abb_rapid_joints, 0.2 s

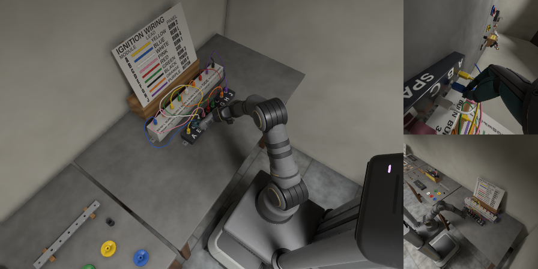R joints 29 39 -6 105 -92 -65 -29, 540 -119 937, 84 0 -54, 0 100 0, 0, tips 11 31 105, 14 42 105, 6 37 57. Torso joints 579. Base. Camera 136 379 1873, 31 -43 -85, -81 -59 1
MoveAbsJ [29.0,39.4,-6.3,105.3,-91.8,-64.7,-29.3], vmax, fine, tool0;
g_MoveTo 0.0;
Set_thumb [11.1,31.4,104.8];
Set_index [14.1,42.0,105.2];
Set_middle [5.6,36.9,57.4];
Set_torso [579.1];
Set_base [0.0,0.0,0.0];

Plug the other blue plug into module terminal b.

MoveAbsJ [29.3,41.4,-6.3,104.6,-91.4,-64.5,-30.3], vmax, fine, tool0;
Set_thumb [14.6,49.6,98.0];
Set_index [17.4,24.4,97.3];
Set_middle [5.6,36.9,54.4];
Set_base [0.0,-0.2,0.0];
